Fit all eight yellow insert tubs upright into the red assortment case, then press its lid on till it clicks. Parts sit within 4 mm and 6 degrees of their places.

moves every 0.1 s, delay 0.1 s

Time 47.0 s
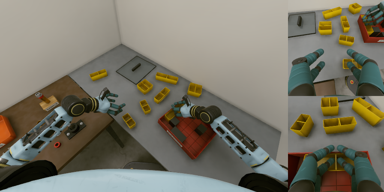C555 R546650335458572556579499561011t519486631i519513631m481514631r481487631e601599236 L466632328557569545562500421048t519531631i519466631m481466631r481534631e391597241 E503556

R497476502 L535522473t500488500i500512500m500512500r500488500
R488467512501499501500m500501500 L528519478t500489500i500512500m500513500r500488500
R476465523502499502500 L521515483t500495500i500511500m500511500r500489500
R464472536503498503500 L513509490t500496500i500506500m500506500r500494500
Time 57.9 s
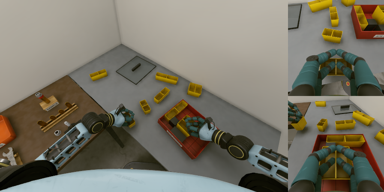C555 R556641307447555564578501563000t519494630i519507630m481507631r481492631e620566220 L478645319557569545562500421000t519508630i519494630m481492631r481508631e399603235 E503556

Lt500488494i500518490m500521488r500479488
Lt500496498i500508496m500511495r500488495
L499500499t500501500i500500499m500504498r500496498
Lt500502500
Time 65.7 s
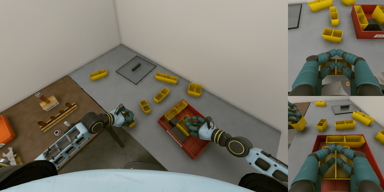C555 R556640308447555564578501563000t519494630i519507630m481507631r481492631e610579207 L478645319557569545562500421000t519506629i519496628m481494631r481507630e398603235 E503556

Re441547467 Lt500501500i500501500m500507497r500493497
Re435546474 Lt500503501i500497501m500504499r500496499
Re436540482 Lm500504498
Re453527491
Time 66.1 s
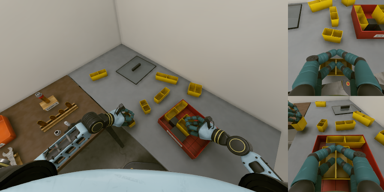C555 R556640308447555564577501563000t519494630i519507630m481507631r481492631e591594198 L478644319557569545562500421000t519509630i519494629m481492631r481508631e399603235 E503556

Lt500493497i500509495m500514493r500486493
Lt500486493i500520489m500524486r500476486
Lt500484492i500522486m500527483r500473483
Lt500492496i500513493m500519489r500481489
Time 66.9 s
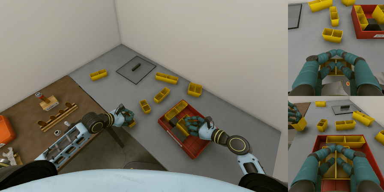C555 R556640308447555564578501563000t519494630i519507630m481507631r481492631e585597197 L478645319557569545562500421000t519508630i519494628m481493631r481508631e399603235 E503556

Lt500496498i500505498m500510495r500490495
Lt500489495i500516492m500520489r500480489
R499503499 L501495499t500484492i500523486m500527483r500473483
R499508499 L502486499t500488494i500518489m500523486r500477486
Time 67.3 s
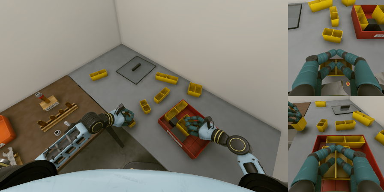C555 R556641308447555564578501563000t519494630i519507630m481507631r481492631e585597197 L478645319557569545562500421000t519507629i519496628m481493630r481507630e399603235 E503556

R499514499 L508478498t500495498i500508496m500514493r500486493
R499519499 L517473498499500501500t500502501i500498501m500504498r500495498
R499520499 L528474497t500503501i500497501m500504499r500496499
R499517499 L537476497
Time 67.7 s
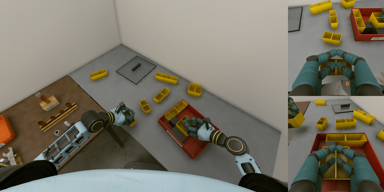C555 R556645308447555564578501563000t519494630i519507630m481507631r481492631e584598198 L481638319556570544562500421000t519508629i519495628m481493631r481507631e402605237 E503556

R499513500t500501500i500498499m500498499r500503499 L544481497t500498499i500503498m500509496r500491496
R499510500t500496500i500503500m500502499r500499499 L549486497500500501500t500490496i500514493m500519490r500481490
Rt500490501i500509501m500507500r500494500 L552491496t500484492i500523486m500527483r500473483
Rt500489501i500511501m500508501r500492501 L554495495499499501500t500488494i500518490m500524486r500476486
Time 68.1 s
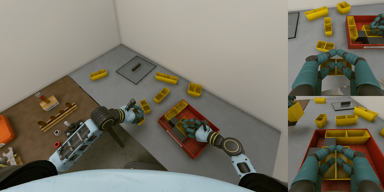C555 R555650308447555564578501563000t519492630i519508630m481509630r481491630e583599199 L495632318555571544562500421000t519507629i519496628m481493631r481507631e414612241 E503556

R500493500m500507501r500493501 L554497495t500495498i500508496m500514493r500486493
R500481500t500497500i500504500 L554499495t500502501i500498501m500505498r500495498e545509513
R504470508499500499500 L552501495500500501500t500503501i500496501m500504498r500496498
R510464522498500498500 L549502495500500501500i500497501m500504498r500496498
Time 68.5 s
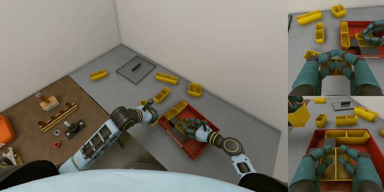C555 R555647308447556564578501563019t519483631i519517631m481516631r481484631e584598198 L513632316554572544563500422000t519508630i519495628m481493631r481508631e430616245 E503556

R517466539497500497500 L544504495t500498499i500503499m500509496r500491496
R523475553496500496500t500501500 L539505496t500490495i500514493m500519490r500481490
R526478559496500495500i500499500 L532506497t500484491i500523486m500527483r500473483
R526472558495500495500 L525507498499500500500t500488493i500518489m500523486r500476486
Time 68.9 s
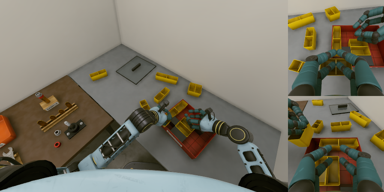C555 R561637320448560562577501563018t519483631i519517631m481516631r481483631e592602213 L527633315553572544563501422000t519507629i519496628m481493631r481507631e441616247 E503556

R523464552496500495500 L517506498t500495498i500508496m500514493r500486493
R520460543496501496500 L508503498500500500500t500502501i500498501m500504498r500495498
R516463534497501496500 Lt500503502i500496502m500504499r500496499
R512469526 L500500498i500497501
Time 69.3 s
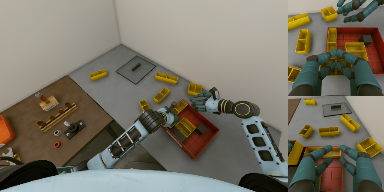C555 R569627337451565558577501563016t519484631i519516631m481516631r481483631e599601230 L533635314553573543563501422000t519508629i519495628m481493631r481507631e444616247 E503556

R508478518499500498500 Lt500498499i500502498m500509496r500491496
Lt500490495i500514492m500519490r500481490
Lt500484491i500523486m500527483r500473483
Lt500488494i500518490m500524486r500476486
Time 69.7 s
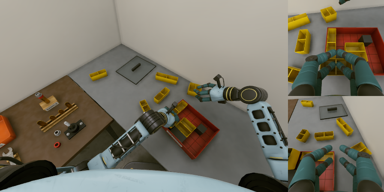C555 R572620343453567557577500563016t519484631i519516631m481516631r481483631e601599237 L533635314553573544563501422000t519507628i519496627m481493631r481507631e444616247 E503556

Lt500495498i500507497m500514493r500486493
Lt500502501i500497501m500505498r500495498
Lt500503502i500496502m500504499r500496499
L499500500497500503500m500504498r500496498
L499501500495500505500t500498499i500503499m500509496r500491496
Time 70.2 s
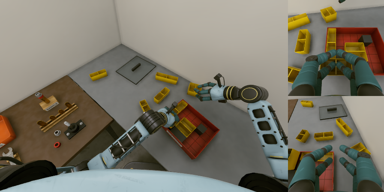C555 R572620343453567557577500563016t519484631i519516631m481516631r481483631e601599237 L533635314553573543563501422000t519509630i519493628m481492631r481508631e445616247 E503556

L499501500t500490495i500514493m500519490r500481490
L499503499t500483491i500523486m500527483r500473483
L499504499499500501500t500488494i500518490m500524486r500476486
L499505499t500495498i500508496m500514493r500485493
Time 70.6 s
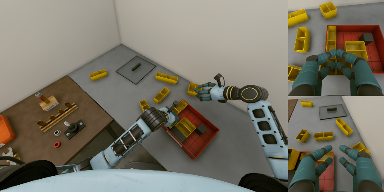C555 R572620343453567557577500563016t519484631i519516631m481516631r481483631e601599237 L533636314550577540563500422000t519507628i519496628m481494631r481507631e446615248 E503556

L499507499t500502501i500498501m500505498r500495498
L499509499t500503501i500496501m500504498r500496498
L499510499m500504498
L499509499t500498499i500502499m500509496r500491496e496500502
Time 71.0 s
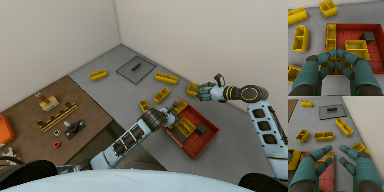C555 R572620343453567557577500563016t519484631i519516631m481516631r481483631e601599237 L533639314550577540563500422000t519509629i519493629m481493631r481508631e446615248 E503556

L499506499t500490496i500514493m500519490r500481490
Lt500484492i500523486m500527483r500473483
Lt500488494i500518490m500524486r500476486
Lt500496498i500508496m500514493r500486493
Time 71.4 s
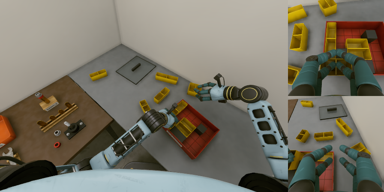C555 R572620343453567557577500563016t519484631i519516631m481516631r481483631e601599237 L533641314550577540563500422000t519506628i519496628m481494630r481507630e445616249 E503556

Lt500502501i500498501m500504498r500495498
Lt500503501i500497501r500496498
L499502499i500497501m500504498r500496498
L499508499t500498499i500503499m500509496r500491496
L499514499t500490496i500514493m500519490r500481490
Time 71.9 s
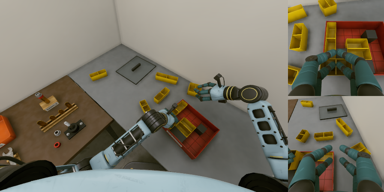C555 R572620343453567557577500563016t519484631i519516631m481516631r481483631e601599237 L533641314550577540563500422000t519509629i519493629m481492631r481508631e445616249 E503556

L499519499t500484492i500523486m500527483r500473483
L499519499t500488494i500518489m500524486r500476486
L498517499t500495498i500508496m500514493r500486493
L498512499t500498499i500505497m500512494r500488494
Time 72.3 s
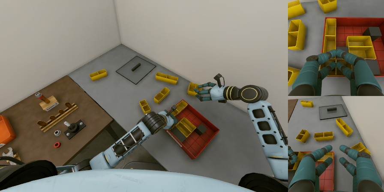C555 R572620343453567557577500563016t519484631i519516631m481516631r481483631e601599237 L534647314550577540563500422000t519506629i519496628m481494630r481507630e445616248 E503556

L498509499t500504500i500497500m500504497r500496497
Lt500511502i500487503m500494500r500505500
L499501499t500513502i500484503m500491500r500509500
L499494499t500509502i500488503m500490501r500509501
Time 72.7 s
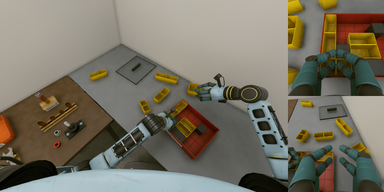C555 R572620343453567557577500563016t519484631i519516631m481516631r481483631e601599237 L533650315550577540563500422007t519513630i519490629m481491630r481509630e444616247 E503556

L498482500t500503501m500494501
L491472505500497500500i500499501r500502501
L479466514501493499500t500499500
L465469524501488499500t500499500i500501500
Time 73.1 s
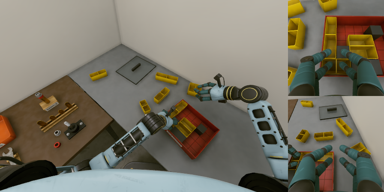C555 R572620343453567557577500563016t519484631i519516631m481516631r481483631e601599237 L532645315549577541564500423021t519519631i519481631m481484631r481516631e444616248 E503556

L453477532501485499500t500498500e486501504
L447486537501483499500i500501500e483501504
L443493539502481499500i500501500e483501503
L442496540502480499500i500501500e485500501
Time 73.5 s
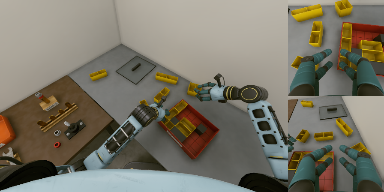C555 R572620343453567557577500563016t519484631i519516631m481516631r481483631e601599237 L517637326543576549575500434019t519517631i519482631m481484631r481516632e439616249 E503556

L442497539502479499500t500499500i500502500e488500501
R499499499 L443498539502479499500e490499503
L442498539503479499500
L442497539503479500500
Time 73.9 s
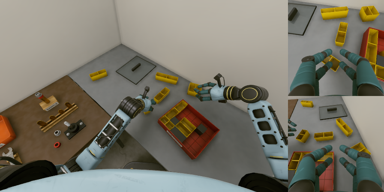C555 R572620343453567557577500563016t519484631i519516631m481516631r481483631e601599237 L499637340532575559588499453016t519516631i519484631m481484631r481516632e435616249 E503556

L442497539503478500500
L442496539502478500500
L442496539502478500500
L442496539502479500500e498497518
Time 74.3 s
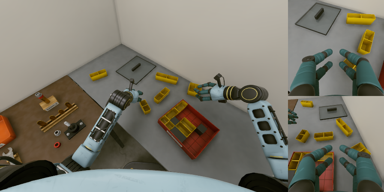C555 R572620343453567557577500563016t519484631i519516631m481516631r481483631e601599237 L480636353517573566597500476016t519516631i519484631m481484631r481516632e435615252 E503556

L443496539503479500500e497496521
L443496539503480500500
L443495539503481500500
L446495536502482501500
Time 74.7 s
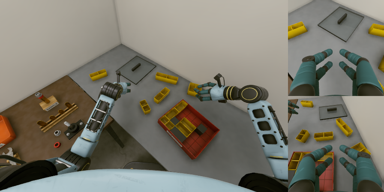C555 R572620343453567557577500563016t519484631i519516631m481516631r481483631e601599236 L461634366501571570600500498016t519516631i519484631m481484631r481516632e434614259 E503556

L451496533502484501500
L459497528502487501500
L467497522501490500500
L477498514501494500500
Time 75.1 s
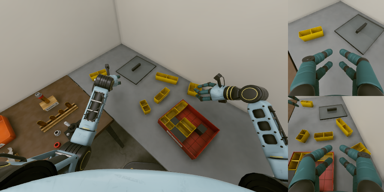C555 R572620343453567557577500563016t519484631i519516631m481516631r481483631e601599236 L446633377489570571599500515016t519516631i519484631m481484631r481516632e434612266 E503556

L487499507
hold
hold
hold
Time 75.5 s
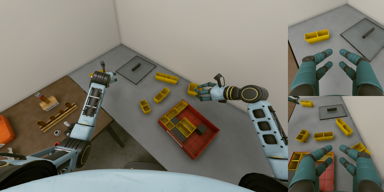C555 R572620343453567557577500563016t519484631i519516631m481516631r481483631e601599236 L441633380486569571598500519016t519516631i519484631m481484631r481516632e434611268 E503556

hold
R499497499 L499497499e497496502
R499490499e498492501 L499490499e497490502
R499482499e498484501 L499482499e498482502
R499476499e499478501 L499476499e499476502
